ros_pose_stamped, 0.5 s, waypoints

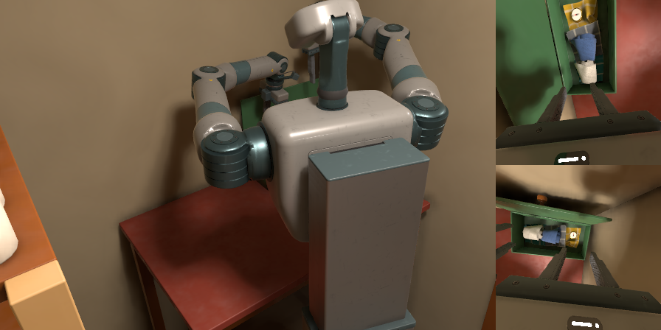R 811 -283 386, 10 -8 -99, 28 -95 10, 59. L 748 -56 251, 19 6 -98, -94 -28 -19, 60. Base. Camera -761 368 980, 85 -18 -50, -25 -97 -7
right_pose: {position: {x: 0.8111, y: -0.2831, z: 0.3864}, orientation: {x: 0.988, y: 0.144, z: 0.045, w: 0.045}}
right_gripper: {position: 0.0590}
left_pose: {position: {x: 0.7477, y: -0.0559, z: 0.2506}, orientation: {x: -0.797, y: 0.596, z: -0.057, w: 0.079}}
left_gripper: {position: 0.0596}
base: {forward: 0.0000, left: 0.0000, turn_left: 0.000}

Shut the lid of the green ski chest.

right_pose: {position: {x: 0.8112, y: -0.2834, z: 0.3863}, orientation: {x: 0.988, y: 0.144, z: 0.045, w: 0.045}}
left_pose: {position: {x: 0.7729, y: -0.0508, z: 0.3181}, orientation: {x: -0.789, y: 0.590, z: -0.100, w: 0.136}}
left_gripper: {position: 0.0426}
base: {forward: 0.0001, left: -0.0001, turn_left: 0.000}
